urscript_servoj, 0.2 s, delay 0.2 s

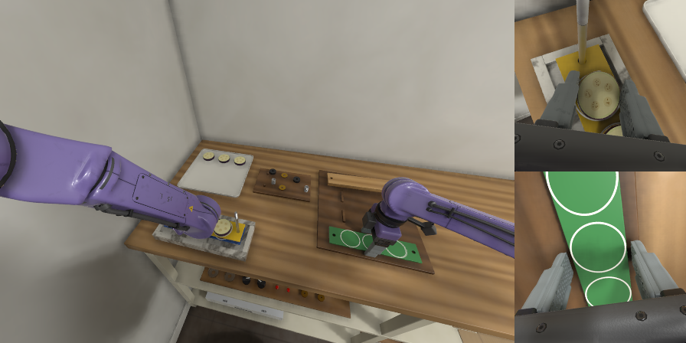R joints 136 82 34 122 -62 -94 -7, 406 -356 891, 0 0 -100, -95 30 0, 66. L joints 147 1 26 124 -78 -61 -21, 493 205 939, 53 47 -71, 66 -75 0, 46. Torso joints 726. Base. Head -3 43. Camera 134 -4 1447, 73 -4 -68, -5 -100 0
servoj([2.3806, 1.4361, 0.5980, 2.1344, -1.0810, -1.6474, -0.1248]) # right
rq_move(75) # right
servoj([2.5593, 0.0093, 0.4495, 2.1701, -1.3630, -1.0629, -0.3706]) # left
rq_move(130) # left
set_torso([0.726])
set_base([0.000, 0.000, 0.0000])
set_head([-0.0520, 0.7494])

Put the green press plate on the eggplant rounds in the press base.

servoj([2.3695, 1.4269, 0.5933, 2.1286, -1.0919, -1.6264, -0.1329]) # right
rq_move(124) # right
servoj([2.5476, 0.0093, 0.4438, 2.1664, -1.3782, -1.0518, -0.3619]) # left
rq_move(81) # left
set_base([0.000, 0.000, -0.0003])
